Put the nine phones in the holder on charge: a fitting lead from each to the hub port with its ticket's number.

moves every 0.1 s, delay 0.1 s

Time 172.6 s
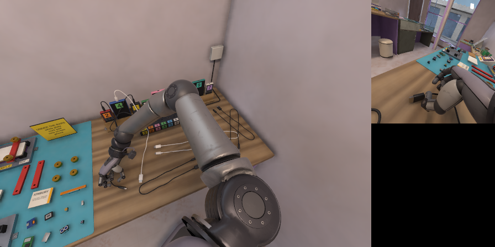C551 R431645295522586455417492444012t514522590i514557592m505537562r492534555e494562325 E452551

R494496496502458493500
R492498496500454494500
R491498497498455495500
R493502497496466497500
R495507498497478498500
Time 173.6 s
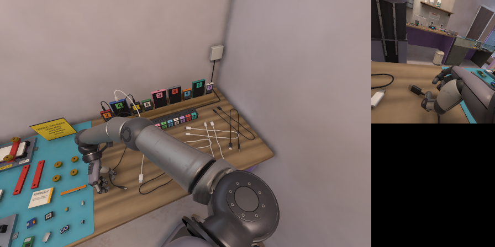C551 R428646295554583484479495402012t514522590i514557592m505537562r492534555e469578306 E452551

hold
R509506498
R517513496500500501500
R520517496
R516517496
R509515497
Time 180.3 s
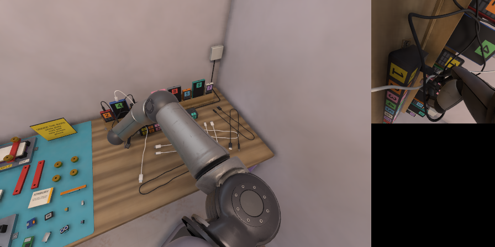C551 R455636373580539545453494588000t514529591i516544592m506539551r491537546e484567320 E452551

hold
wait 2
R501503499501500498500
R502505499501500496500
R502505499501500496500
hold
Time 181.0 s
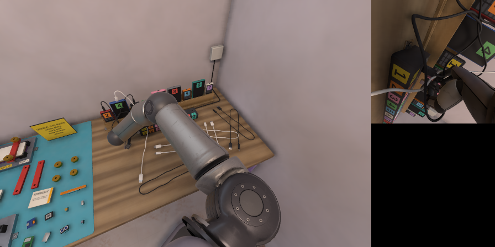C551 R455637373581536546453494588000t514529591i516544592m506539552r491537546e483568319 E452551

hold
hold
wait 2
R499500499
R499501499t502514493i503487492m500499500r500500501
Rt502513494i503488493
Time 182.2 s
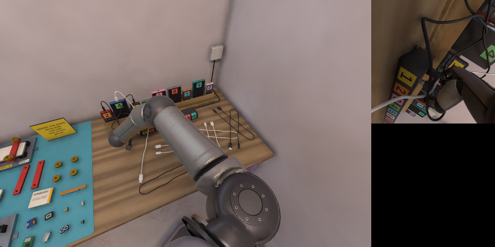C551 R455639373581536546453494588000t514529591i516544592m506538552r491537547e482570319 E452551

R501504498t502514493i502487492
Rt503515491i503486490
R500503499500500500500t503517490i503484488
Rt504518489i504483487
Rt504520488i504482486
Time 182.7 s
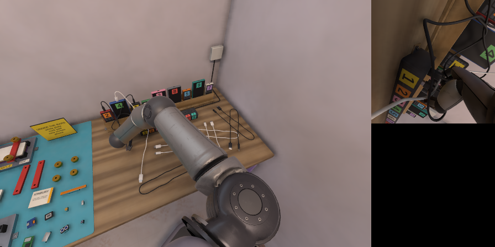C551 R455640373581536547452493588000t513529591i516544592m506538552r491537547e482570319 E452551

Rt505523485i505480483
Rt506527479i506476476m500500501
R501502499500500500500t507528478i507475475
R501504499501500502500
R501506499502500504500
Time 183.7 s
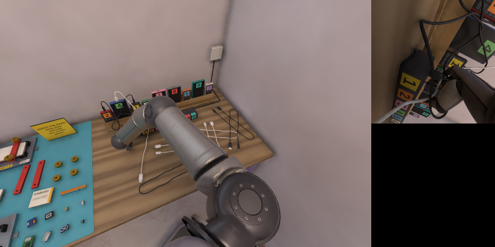C551 R455641373577541549454482587000t510532590i516545592m506538553r491537547e482571320 E452551

R501514498501500503500
R501514498e501511500
R501515498t511524481
R502514497499499499500
hold
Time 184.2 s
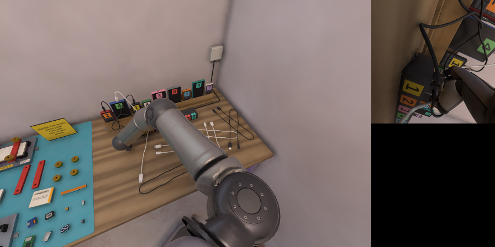C551 R454643374575543550455478586000t506535588i516545592m506538553r491537547e483573320 E452551

R503513497
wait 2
Rt513522484i507475476
Rt512520486i506476478
Rt512519488i506477480
Rt512518488i506478481
Rt512517489i506478482
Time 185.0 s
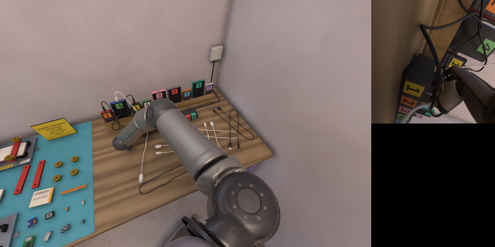C551 R454643374575543551455477586000t506535588i516545592m506538553r491537547e483573320 E452551

Rt511517490i505479483
Rt511516490
hold
Rt511516491
R503511497t511517490i505478482
R503509497t512518488i506477480
R503506497t512519488
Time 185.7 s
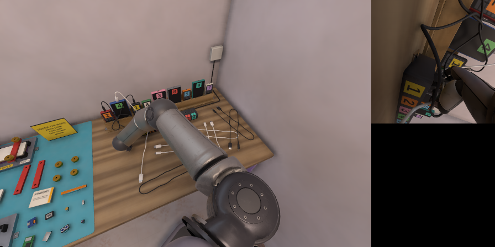C551 R454643374575543551455478586000t506535588i516545592m506538553r491537547e483573320 E452551

R502503497
R502501497
R501498497
R501496497
R500493497
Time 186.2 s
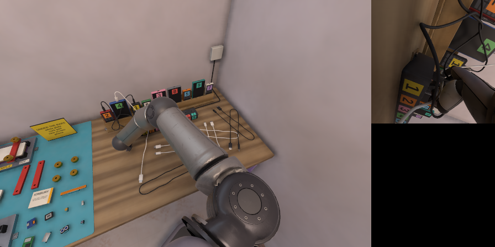C551 R455642373575543550454479586000t507534588i516544593m506538553r491537547e484572319 E452551

R500492497
R500492497
Rt511519488i505480482m500500499
Rt513515493i503489490
Rt513512494i501497500
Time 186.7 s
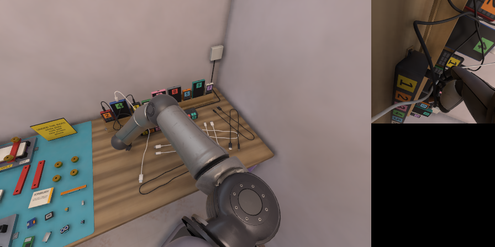C551 R455640372575543550454480586000t504538587i519529582m506538552r491537547e484570320 E452551

hold
Rt513513493i501497498
Rt513511494i501498498
Rt512508496i500501500
R501492496
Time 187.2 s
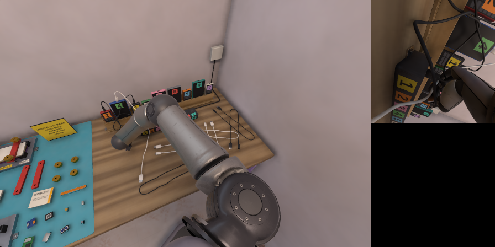C551 R455640372575543550454480586000t503537588i519531584m506538552r491537547e484570320 E452551

R502479493499500501500t512510496i500499500
R502471484495501506500t513512493i501497498
R501473472489502513500t513514492i501495497
R497483461485502517500t514516489i502494495
R490495455485502517500t515518488i502493494
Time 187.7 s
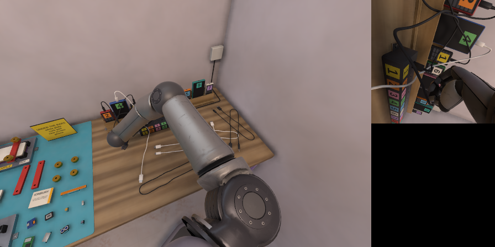C551 R455632364570557544457483589000t503538588i519530584m506538552r491537547e491559323 E452551

R485504452487501516500t515519486i502492492e508496503
R481510452489500514500t514517488i501495496
R480512452490499512500t513513491i500499500
R480512453490499511500t513512492
R480512452491498510500t511496502i497514509m500500502r500499501
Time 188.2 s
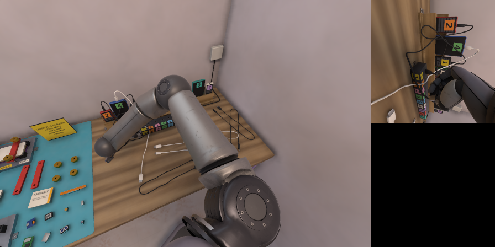C551 R447636343555577532460491591000t503540588i519528583m506538552r491537547e491558323 E452551

R480513452491498510500m500499505r501498504
R479513452492498510500m500499507r501498506
R480514452492497510500t514513492i501497498m500500502r500499502
R481514453492497509500m500501498r500501498e486512493
R482515452492497509500t514516490i501494497m500500498r500500498e485515492
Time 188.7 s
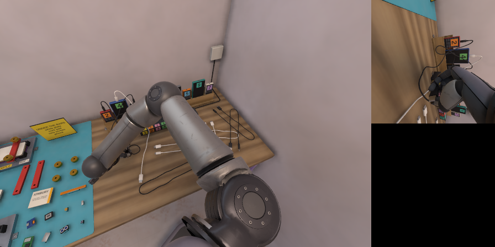C551 R437642322542588524457496590000t503537590i518532585m506537556r492535550e485561320 E452551

R483517453492497508500t514516489i501494496m500500498r500501498e486515492
R485518453492496508500t514512493i501497499m500500498r500501498e484517490
R489518456494497507500t513510494i500499499
R495518462
R499515473r500500499
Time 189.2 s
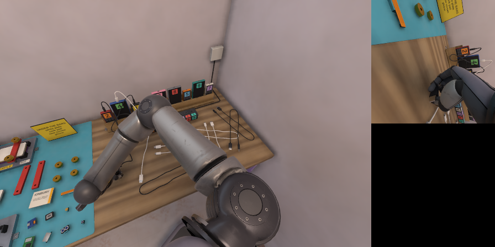C551 R431651303531594516454500589000t503538590i518532585m506537553r492536547e478569315 E452551

hold
R500502495
R500500499
hold
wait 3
R500499500
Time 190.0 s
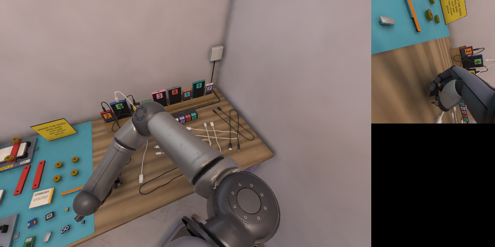C551 R431654299531594516454500589000t503538590i518532585m506537553r492536547e476571314 E452551

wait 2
R500502500t513508495i500499500
R500504500t511508496i500500501
R500504499t509501499i499508504m500500502r500499502
Rt507487501i497522506m500500505r500499504
Rt507478501i496531506m499500506r500498508
Rt508478501i496531505m499500503
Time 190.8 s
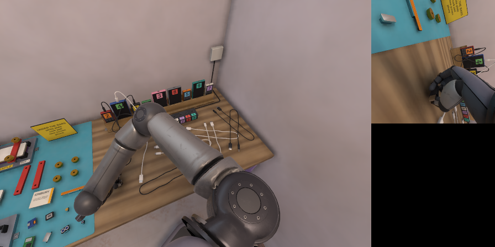C551 R431655300531594516454500589000t504530591i517544589m506537557r492535550e476572314 E452551

Rt507484500i497518500m500500505
Rt505494499i499506499
Rt503499499i499500500
Rt500501500m500500501
R500495499i500499500
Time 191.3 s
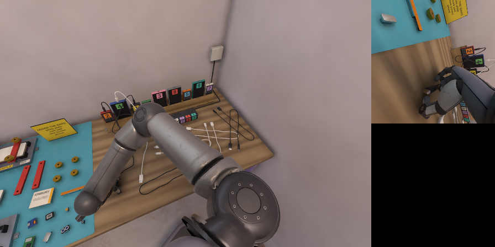C551 R431655300531594516454500589027t514512590i513567591m505537562r492534555e476572314 E452551

R501491499i500499500
R501483499
R500477500
R500472499
R500471499
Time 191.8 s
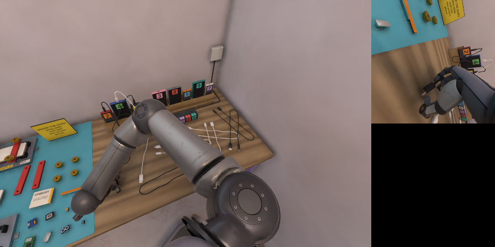C551 R431649300530594516454500589026t513513591i513566591m505537563r492534555e477567315 E452551

R500479499
hold
Rm500499500
R500499499
hold
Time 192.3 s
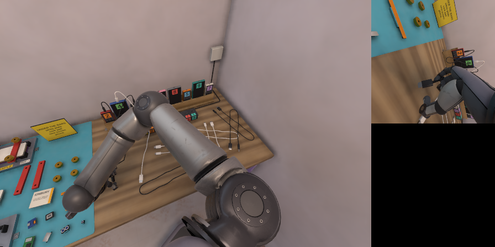C551 R431642300530594516454500589026t513513591i513566591m505537563r492534555e478564315 E452551

hold
Rm499500500e499494498
Re493483491
Re488470483
Re485464477
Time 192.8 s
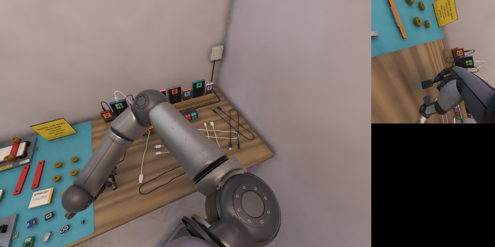C551 R431641299530594516453500589025t513513591i513566591m505536563r492534555e476558313 E452551

Re485461472
Re486467472
Rm501501499
hold
hold
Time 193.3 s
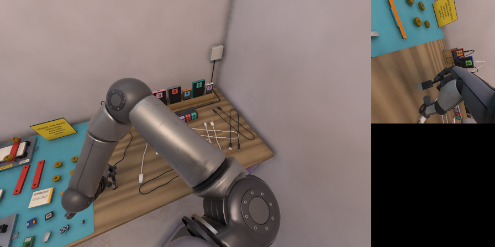C551 R431642300530594516454500589026t513513591i513566591m505537562r492534555e471546304 E452551

hold
R502501501493489503500
R504503502487478507500m500500501
R507504504482470509500
R508505504481468510500
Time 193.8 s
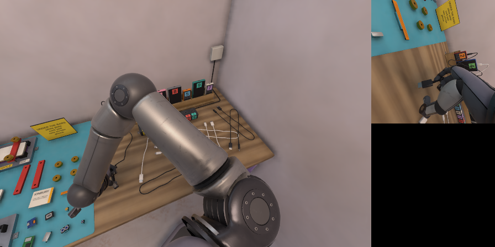C551 R431642300524596511440505580026t513513591i513566591m505537562r492534555e479544311 E452551

R506505504481468510500
R504506504481468510500
R503507505481468510500
R503507505480468510500
R503508506480468510500
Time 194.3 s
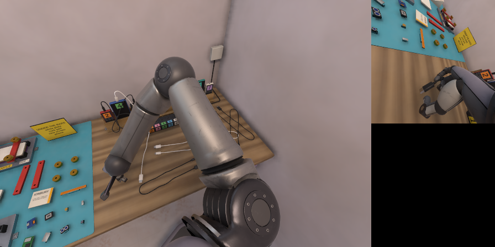C551 R433645302509599493411512544026t513513591i513566591m505537562r492534555e495545321 E452551

R501508506481469510500i500499500m499500501
R500509504485474508500
R499511502489481506500
R499511500492487504500
R499512499493490503500
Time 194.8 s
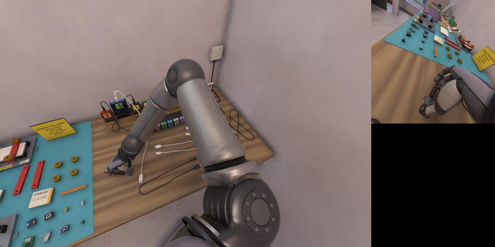C551 R433650304505595470400504498026t513513591i513565591m505537563r492534555e498550324 E452551

R499510499494491503500m501499500
R499508500495493502500m501499499
R500505499497495502500
R500501499499498501500m500500499
R500500499m500501500
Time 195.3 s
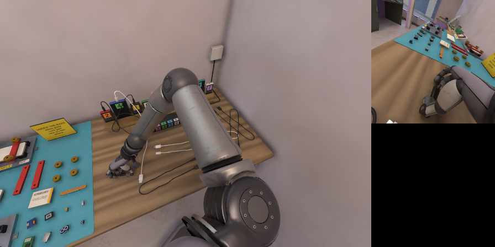C551 R433654304505593463401500487025t513513591i513565591m505536562r492534555e497554324 E452551

hold
hold
hold
hold
R499499498
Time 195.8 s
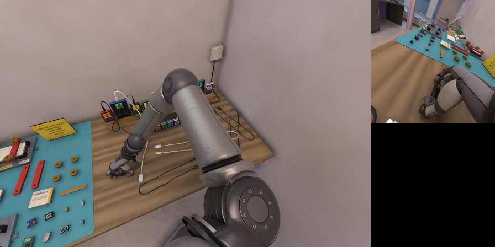C551 R433654304505593463401500487025t513513591i513565591m505537562r492534555e496554324 E452551

hold
hold
hold
hold
R500499497t500495501i500505501
